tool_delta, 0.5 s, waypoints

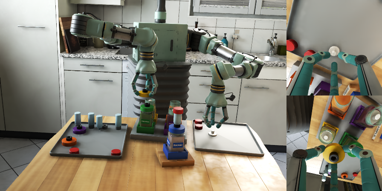R 21 345 1231, 0 100 -1, -23 -1 -97, 51, tips 0 -34 146, 29 17 146, -29 17 146. L 331 467 1180, 0 100 -1, 82 0 -58, 25, tips 0 21 146, 18 -10 147, -18 -10 146. Base. Camera 525, 1 28 96, 100 -4 0

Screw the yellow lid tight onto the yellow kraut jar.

R517460499501500458484t500515495i480489492m520490492 L500500500500500500501t500500500i500500500m500500500 B500500500
